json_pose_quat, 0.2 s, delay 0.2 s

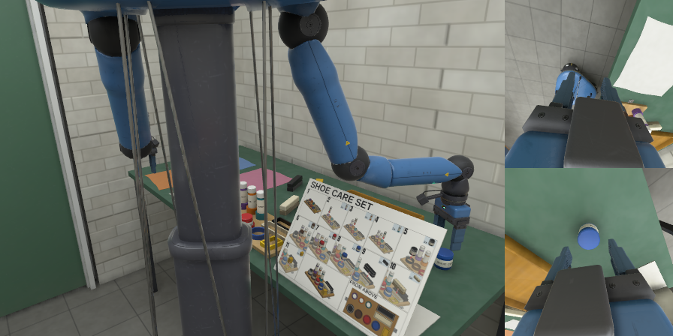R 152 -659 94, 0 0 -100, -99 -16 0, 71. L 564 346 182, 0 0 -100, 62 -78 0, 51. Base. Camera -823 -110 680, 94 2 -33, 1 -100 -3
{"right": {"position": [0.152, -0.659, 0.094], "rotation": [0.001, -0.761, 0.648, 0.000], "gripper": 0.071}, "left": {"position": [0.564, 0.346, 0.182], "rotation": [0.001, 0.945, 0.328, 0.000], "gripper": 0.051}, "base": [0.000, 0.000, 0.000]}

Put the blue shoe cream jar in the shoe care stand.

{"right": {"position": [0.152, -0.660, 0.072], "gripper": 0.068}}
